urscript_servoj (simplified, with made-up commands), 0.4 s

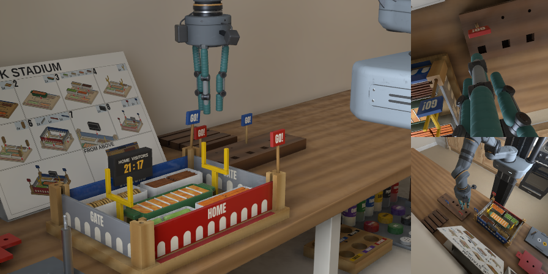R joints 32 -46 47 89 -15 53 -31, 601 10 162, -1 -1 -100, 52 -86 0, 30. Torso joints 910. Base. Camera -331 953 456, 68 -68 -27, -71 -71 0
servoj([0.5639, -0.7972, 0.8164, 1.5475, -0.2542, 0.9185, -0.5434])
rq_move(195)
set_torso([0.910])
set_base([0.000, 0.000, 0.0000])

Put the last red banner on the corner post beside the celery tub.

servoj([0.5135, -0.6932, 0.9594, 1.3848, -0.2645, 0.9270, -0.5946])
